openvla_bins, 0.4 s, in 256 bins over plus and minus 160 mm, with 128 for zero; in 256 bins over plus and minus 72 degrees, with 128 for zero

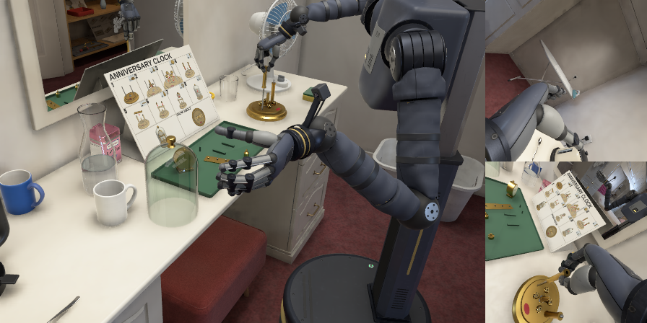R 86 -349 1714, -11 86 51, -97 1 -22, 3, tips 15 37 124, 24 55 125, 6 54 125, -10 43 56, -22 41 51. L -32 -20 767, -98 -9 -18, -10 -59 80, 96, tips 15 12 123, 21 -106 124, 4 -106 125, -13 -107 122, -28 -104 102. Camera 762, 5 -86 -51

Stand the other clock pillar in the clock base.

128 131 130 128 128 128 0 128 128 128 128 128 128 128 128 128 128 128 128 128 128 128 128 128 128 128 128 128 255 128 128 128 128 128 128 128 128 128 128 128 128 128 128 128
